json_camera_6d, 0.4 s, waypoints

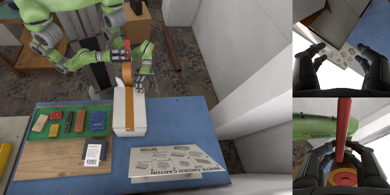R -117 -252 835, 100 -2 7, 7 -1 -100, 15, tips 20 -17 145, 18 14 146, -18 10 145, -18 -22 147. L 1 -45 846, -2 99 13, 74 -8 67, 80, tips 19 48 147, 18 -48 146, -18 -48 147, -18 48 147. Base. Camera 1713, 5 -47 -88
{"right": {"position": [-0.117, -0.252, 0.835], "rotation": [-0.019, -1.000, 0.007, 0.067, -0.008, -0.998], "gripper": 0.015, "thumb": [0.020, -0.017, 0.145], "index": [0.018, 0.014, 0.146], "middle": [-0.018, 0.010, 0.145], "ring": [-0.018, -0.022, 0.147]}, "left": {"position": [0.001, -0.045, 0.846], "rotation": [-0.673, -0.111, 0.731, 0.740, -0.079, 0.668], "gripper": 0.080, "thumb": [0.019, 0.048, 0.147], "index": [0.018, -0.048, 0.146], "middle": [-0.018, -0.048, 0.147], "ring": [-0.018, 0.048, 0.147]}, "base": [0.000, 0.000, 0.000]}

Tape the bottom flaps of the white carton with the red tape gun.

{"right": {"position": [-0.114, -0.277, 0.790], "rotation": [-0.017, -0.996, -0.088, 0.074, 0.086, -0.994], "gripper": 0.000, "thumb": [0.018, 0.011, 0.130], "index": [0.017, -0.023, 0.123], "middle": [-0.020, -0.027, 0.119], "ring": [-0.019, 0.024, 0.119]}, "left": {"position": [0.001, -0.042, 0.853], "rotation": [-0.657, -0.123, 0.744, 0.754, -0.098, 0.649], "gripper": 0.065, "thumb": [0.019, 0.048, 0.147], "index": [0.018, -0.027, 0.145], "middle": [-0.018, -0.048, 0.147], "ring": [-0.018, 0.048, 0.147]}, "base": [0.000, 0.000, 0.000]}
